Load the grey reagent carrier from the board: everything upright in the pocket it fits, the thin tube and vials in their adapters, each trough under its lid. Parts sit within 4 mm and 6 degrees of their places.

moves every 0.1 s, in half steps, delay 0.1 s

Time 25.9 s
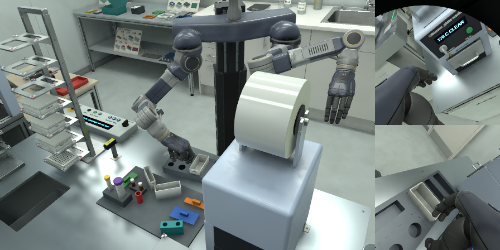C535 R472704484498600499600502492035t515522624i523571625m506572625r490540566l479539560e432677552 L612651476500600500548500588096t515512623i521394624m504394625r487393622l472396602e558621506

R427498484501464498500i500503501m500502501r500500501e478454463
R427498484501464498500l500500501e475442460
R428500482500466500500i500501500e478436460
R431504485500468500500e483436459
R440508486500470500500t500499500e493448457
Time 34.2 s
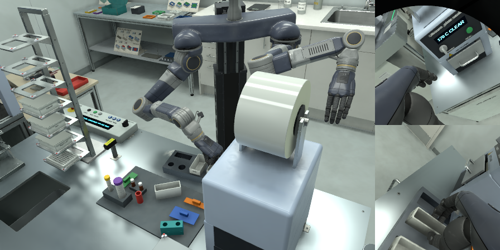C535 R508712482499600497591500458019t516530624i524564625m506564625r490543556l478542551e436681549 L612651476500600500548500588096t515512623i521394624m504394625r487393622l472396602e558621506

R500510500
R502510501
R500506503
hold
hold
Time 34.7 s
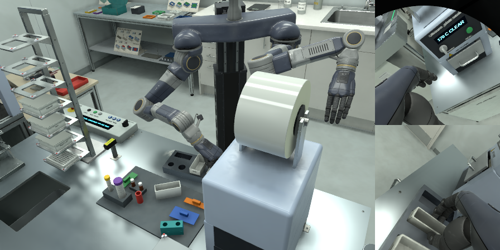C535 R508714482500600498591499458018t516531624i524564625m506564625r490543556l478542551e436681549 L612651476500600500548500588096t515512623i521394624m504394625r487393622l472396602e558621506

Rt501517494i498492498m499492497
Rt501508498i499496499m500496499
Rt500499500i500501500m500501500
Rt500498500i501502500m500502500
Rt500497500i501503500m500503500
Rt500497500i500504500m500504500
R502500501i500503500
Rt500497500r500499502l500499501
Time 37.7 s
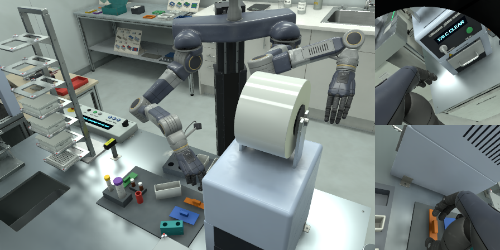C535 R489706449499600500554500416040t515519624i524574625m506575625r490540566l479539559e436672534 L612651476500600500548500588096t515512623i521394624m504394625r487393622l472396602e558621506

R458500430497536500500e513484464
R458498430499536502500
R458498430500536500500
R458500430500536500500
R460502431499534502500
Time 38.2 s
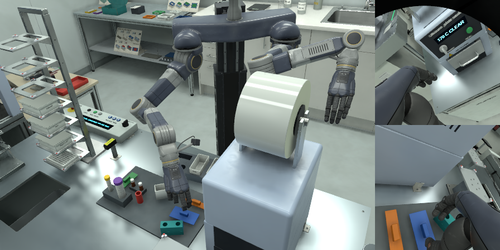C535 R476706428500600501522501403040t515519624i524574625m506575625r490540566l479539559e441667523 L612652476500600500548500588096t515512623i521394624m504394625r487393622l472396602e557621506

R463506436499532502500
R471508452497524500500
R482512474497514500500
R493508489499508502500
R498502499
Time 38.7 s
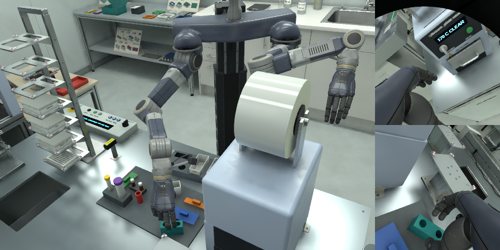C535 R468709415501600501500501400040t515519624i524574625m506575625r490540566l479539559e446664516 L612652476500600500548500588096t515512623i521394624m504394625r487393622l472396602e557621506

hold
hold
R502504501e500496497
R502512501e501498498
R500520503
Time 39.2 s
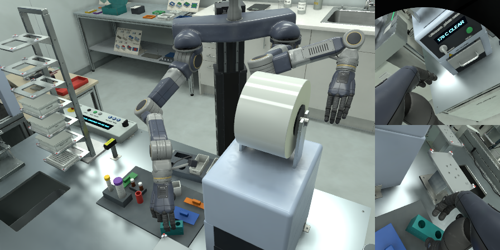C535 R468710415500600500500500400040t515519624i524574625m506575625r490540566l479539559e446664516 L612652476500600500548500588096t515512623i521394624m504394625r487393622l472396602e558621506

R502526504
R503522502
R503514502
hold
R500500503
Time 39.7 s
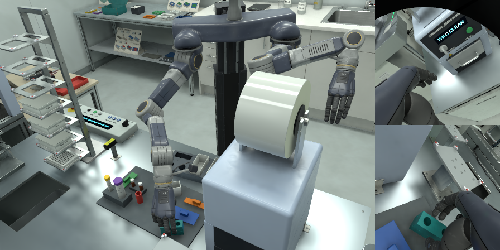C535 R468715415500600500500500400040t515519624i524574625m506575625r490540566l479539559e447666517 L612652476500600500548500588096t515512623i521394624m504394625r487393622l472396602e558621506

hold
hold
Rt500504500i500497500m500496500
Rt500510500i500490500m500489500
Rt500506500i499498500m500498500r500500499
Rt500500501i499499500m500498500r501500500
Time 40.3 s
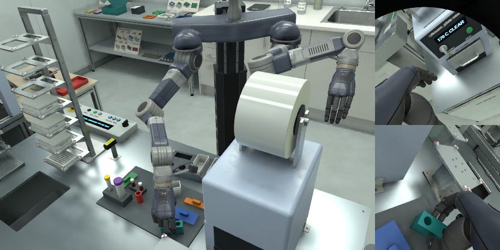C535 R468715415500600500500500400027t515526624i524568625m506568625r490540566l479539559e447666517 L612651476500600500548500588096t515512623i521394624m504394625r487393622l472396602e558621506

Rt500499500i499500500m500499500
Rt500508498i500493499m500493498r500500499l500500499
Rt501519495i499489498m499489497r499500497l500500497
Rt500498500i500496500m500501500r499500500l500500501
Rt500506499i500498500m500497500l500500501
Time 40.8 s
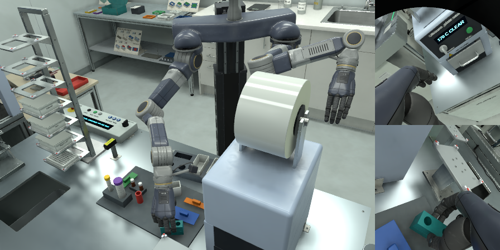C535 R468715415500600500500500400024t515527624i523566625m506566625r490540564l479539557e447666517 L612652476500600500548500588096t515512623i521394624m504394625r487393622l472396602e558621506

Rt501515496i499494498m500493497r500501498l500500499
Rt502524493i499491497m499489496r500500497l501500497
R502498501t502522493r500500497l501501497
Rt502522493i499489497m499489496r500500497l501501498
Rt502522493m500489496l501501498
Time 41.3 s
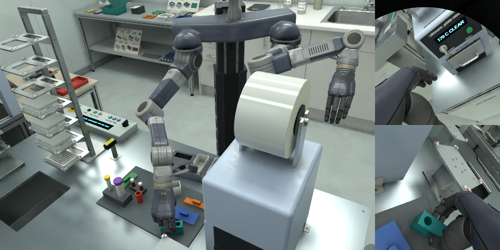C535 R468715415500600500500500400023t515528624i523566625m506566625r490540562l479540556e447666517 L612651476500600500548500588096t515512623i521394624m504394625r487393622l472396602e557621506

Rr500500497l500500498
R500494503r500501497l500500498
R502484504
R503468510i499490497r500501498l500501498
R505452536500504500500
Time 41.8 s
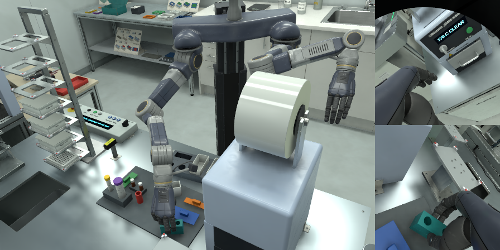C535 R468712415500600500500500400022t515528624i524566625m506566625r490541558l478541553e446665517 L612652475500600500548500588096t515512623i521394624m504394625r487393622l472396602e558621506

R507446566500508500500t502521493m499490496r500501498
R510454589500512500500e461512551
R510466601500514500500e463516557
R511478607502514501500e472526562
R512484608503514500500e481528561
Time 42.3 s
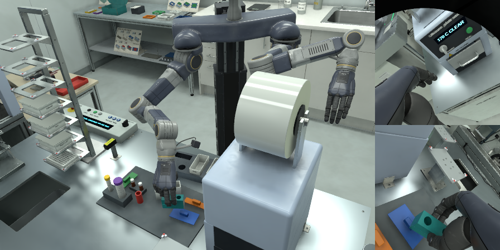C535 R470702439500600499489499401022t515528624i524566625m506566625r490542556l478541552e436670532 L612651476500600500548500588096t515512623i521394624m504394625r487393622l472396602e558621506

R514488609503514500500e485530562
R513492611503514500500e491530564
R513496611503514500500e495530565
R513498611502514501500e501530564
R513498611502514501500e505530565
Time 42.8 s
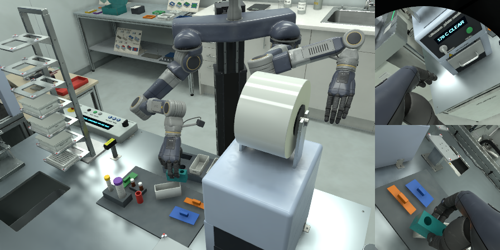C535 R473700468500600499475499403022t515528624i524566625m506566625r490542556l478541552e434679551 L612652476500600500548500588096t515512623i521394624m504394625r487393622l472396602e558621506

R513500611503514500500e510528569
R513502611503512500500e512524573
R512504608503512500500e514520577
R511508600503514500500e514512577
R511512587503512500500e495490569
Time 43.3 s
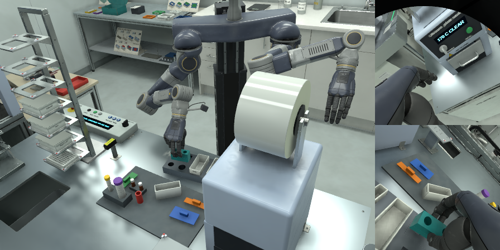C535 R476701497500600499463499407022t515528624i524566625m506566625r490542556l478541552e437685573 L612651476500600500548500588096t515512623i521394624m504394625r487393622l472396602e558621506

R509518563502508501500e476468550
R505524539e470460530
R503522520e476468512
R502516507e482478501
R502510501501500498500e486482495
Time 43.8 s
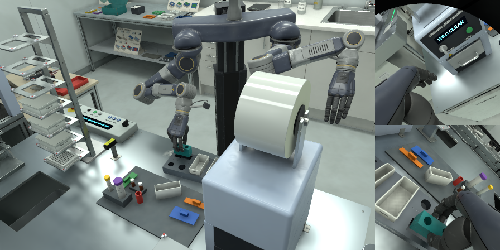C535 R477706507499600500460500409022t515528624i524566625m506566625r490542556l478541552e431677581 L612651476500600500548500588096t515512623i521394624m504394625r487393622l472396602e558621506

R500506503e489484494
Re492490494
hold
R502498501
hold
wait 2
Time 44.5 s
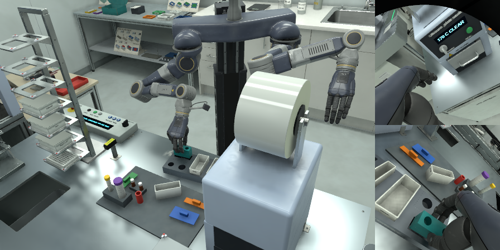C535 R477707507500600500460500409022t515528624i524566625m506566625r490542556l478541552e429674580 L612651476500600500548500588096t515512623i521394624m504394625r487393622l472396602e558621506

R502500501500502500500
R503506502499502502500e495494494
R502508504499502502500e491486493
R500508503e491488495
R502510501e492492497
R500510503e494492498
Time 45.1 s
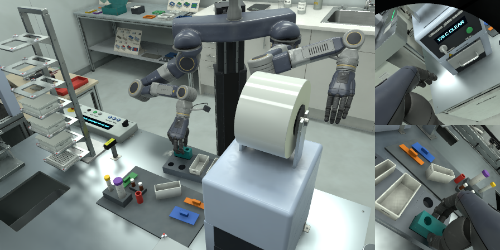C535 R477709507500600500458500409022t515528624i524566625m506566625r490542556l478541552e427672579 L612652476500600500548500588096t515512623i521394624m504394625r487393622l472396602e558621506

R500510503e494492498
R502510501e495494496
R502510501e494494495
R500508503e494492495
R500508503e495492496
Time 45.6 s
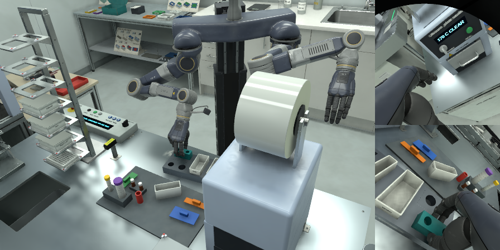C535 R477713507499600500458500409022t515528624i524566625m506566625r490542556l478541552e426669579 L612652476500600500548500588096t515512623i521394624m504394625r487393622l472396602e558621506

R502510501e496494495
R502510501e496494495
R502508501e495494494
R503508502e496496495
Re498498496
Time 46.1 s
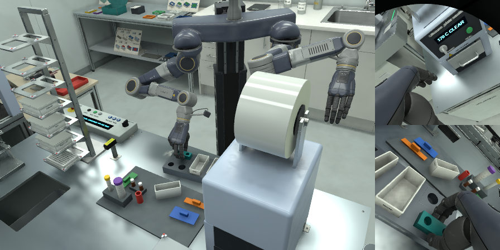C535 R477715507500600500458500409022t515528624i524566625m506566625r490542556l478541552e425668578 L612652476500600500548500588096t515512623i521394624m504394625r487393622l472396602e558621506

R502498501
hold
hold
R500498503
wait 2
Rt502519494i498490497m500491497r500501499l500501499
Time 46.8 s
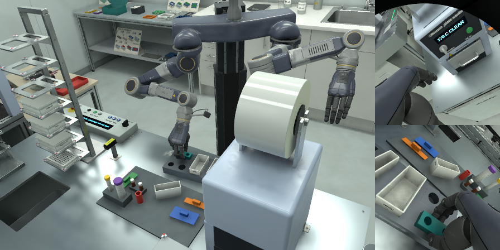C535 R477716507500600500458500409023t515528624i523566625m506566625r490543556l478542551e425667578 L612651476500600500548500588096t515512623i521394624m504394625r487393622l472396602e558621506

Rt501509498i499495499m500495499
Rt500499500i501500500m499500500r500499500l500500501
Rt500498500i501502500m500501500r500499501l500499501
Rt500498500i500503500m500503500
Rt500497500i500504500m500504500
Rt500494500i500506500m500506500r500499502l500500501
hold
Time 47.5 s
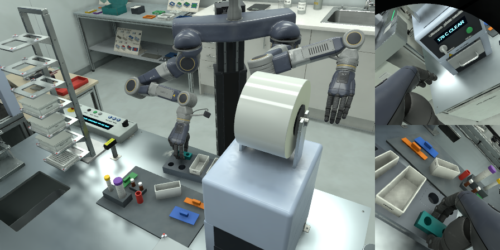C535 R477715507500600500458500409032t515523624i524571625m506571625r490542557l478541552e425667578 L612651476500600500548500588096t515512623i521394624m504394625r487393622l472396602e558621506

Rr500499506l501498505
Rr500499504l501498505
Rm501501500l501499503
Rr500500502l500500502
Rl500500502
Rr500500502
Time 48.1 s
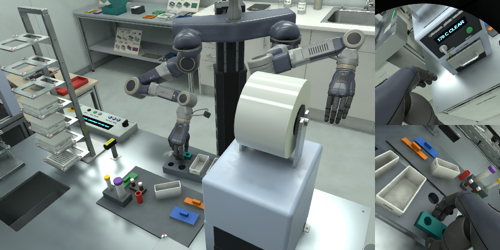C535 R477715507500600500458500409039t515520624i524574625m507574625r490540563l478539558e425667578 L612651476500600500548500588096t515512623i521394624m504394625r487393622l472396602e558621506

Rr500500502
Rt500499500i500501500m500501500r500500502l501500501
R500492503t500495500i500505500m500505500e496494492
R502480501m500504500e486480479
R497466488500496500500e482470471
R490456464500488500500e481466473
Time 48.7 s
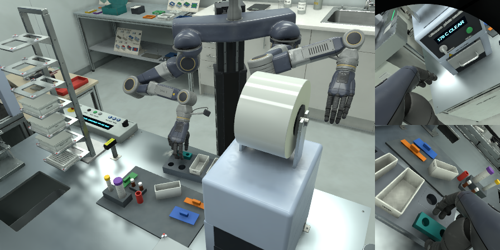C535 R477711505499600500459500409048t515515624i524579625m507578625r490540566l479539559e422664574 L612651476500600500548500588096t515512623i521394624m504394625r487393622l472396602e558621506

R484460439500478500500e481462473
R477472419500470500500e482460471
R473482411498466499500e485456471
R471488407498466499500e490472470
R471494407498466499500
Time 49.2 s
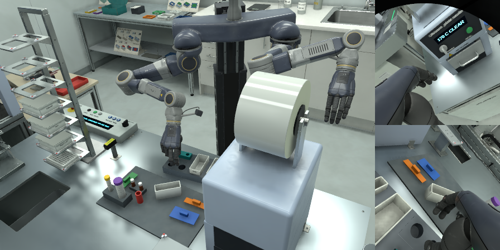C535 R470705483500600501485501401049t515515624i524579625m507578625r490540566l479539559e418653565 L612652476500600500548500588096t515512623i521394624m504394625r487393622l472396602e558621506

R472498405498466499500
R473502411497468500500
R475506418497472500500
R481510437497478500500e505486458
R488512463497486500500
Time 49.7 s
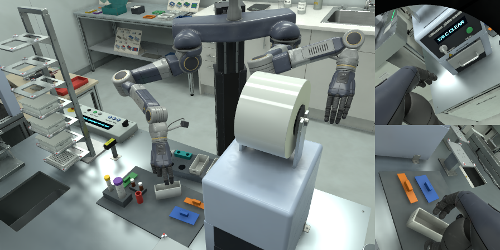C535 R463706460500600500513500401049t515515624i524579625m507578625r490540566l479539559e418647553 L612651475500600500548500588096t515512623i521394624m504394625r487393622l472396602e558621506

R493512487
R498506499
hold
hold
hold
R502506501
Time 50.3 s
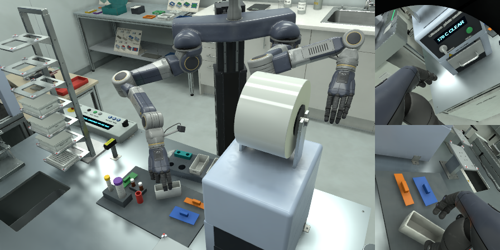C535 R462707458500600499516499401049t515515624i524579625m507578625r490540566l479539559e418648552 L612651476500600500548500588096t515512623i521394624m504394625r487393622l472396602e557621506

R502512501
R500522503
R500528503
R503524502
R503516502
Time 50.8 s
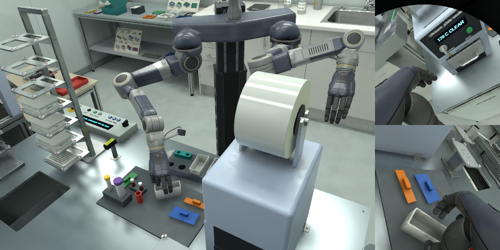C535 R462713458500600500516499401049t515515624i524579625m507578625r490540566l479539559e419652552 L612651476500600500548500588096t515512623i521394624m504394625r487393622l472396602e557621506

hold
hold
hold
Rt500509500i500492500m500491500
Rt500512500i500488500m500488500
Rt500502500i500498500m500499500
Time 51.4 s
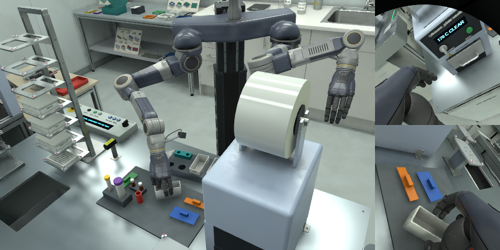C535 R462714458500600499516499401040t515519624i524575625m507574626r490540566l479539559e419652552 L612651476500600500548500588096t515512623i521394624m504394625r487393622l472396602e557621506

Rt501506499i499498500m500498499l500500499
Rt501514497i499496499m499495497r500500497l500500498
Rt502522495i499489498m499489497l500500497
hold
Rt501519495i499489498m500489497r500500497l501501498
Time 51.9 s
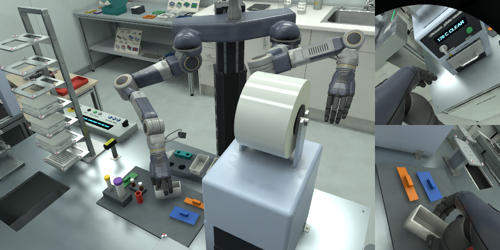C535 R462714458500600499516499401031t515525624i524571625m506571625r491540563l479539557e419652552 L612651476500600500548500588096t515512623i521394624m504394625r487393622l472396602e557621506

Rl501501498
Rr500500497l501501498
Rr500500497l500500498
hold
Rr499501497l500500498
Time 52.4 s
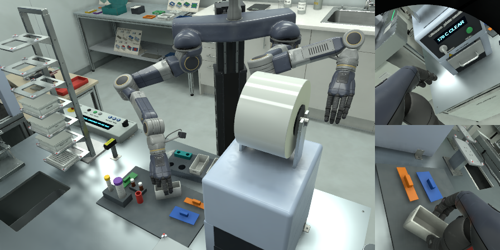C535 R462714458500600499516499401031t515525624i524571625m507571625r491540559l479540554e419652552 L612651476500600500548500588096t515512623i521394624m504394625r487393622l472396602e557621506

R502492501500498500500
R503478502
R514462505500494500500r500501499l500501499
R530448510500486503500e493466489
R548448517500478503500e495464484
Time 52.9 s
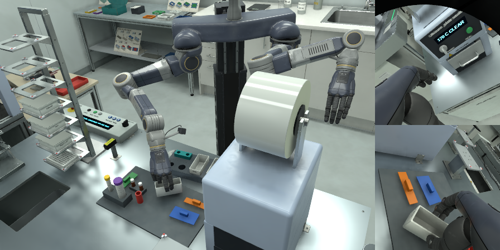C535 R465707459500600500521500402031t515525624i524571625m507571625r490541557l478541552e418648551 L612652476500600500548500588096t515512623i521394624m504394625r487393622l472396602e558621506

R562458521499472502500r500502499l500501499e499472482
R570470524499468502500
R572478525498468503500
R570484524498468503500
R570488524499466502500
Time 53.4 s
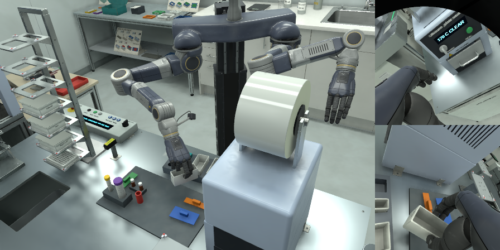C535 R483699464497600498549499413031t515525624i524571625m507570625r490543556l478542551e419643546 L612651476500600500548500588096t515512623i521394624m504394625r487393622l472396602e558621506

R572492525499466502500e510494467
R572494525499468502500e514494463
R572496525499468502500e514496463
R572496525497466500500
R572498525496466502500
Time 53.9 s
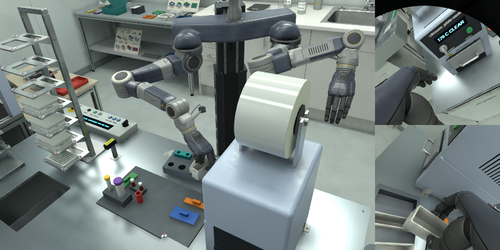C535 R503698471497600495574499433031t515525624i524571625m507570625r490543556l478542551e422642537 L612652476500600500548500588096t515512623i521394624m504394625r487393622l472396602e558621506

R572502525497468500500
R567506524499470502500
R560510521499472502500e523504460
R546516516497478500500e522506469
R527520511498486499500
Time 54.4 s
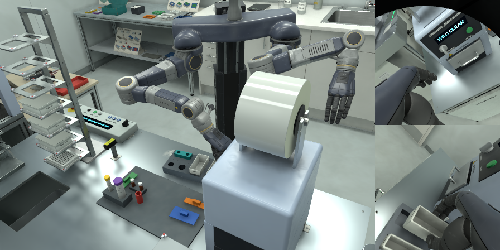C535 R519701476497600492589499455031t515525624i524571625m507570625r490543556l478542551e428644526 L612652476500600500548500588096t515512623i521394624m504394625r487393622l472396602e558621506

R514520508
R505516504500498500500
R502512501
R502508501
hold
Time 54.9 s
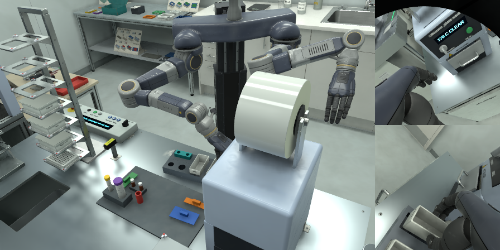C535 R521705477497600492591499458031t515525624i524571625m507570625r490543556l478542551e429647526 L612651476500600500548500588096t515512623i521394624m504394625r487393622l472396602e558621506

R500500503
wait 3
R502500501
R502504501
R502508501
R502508501
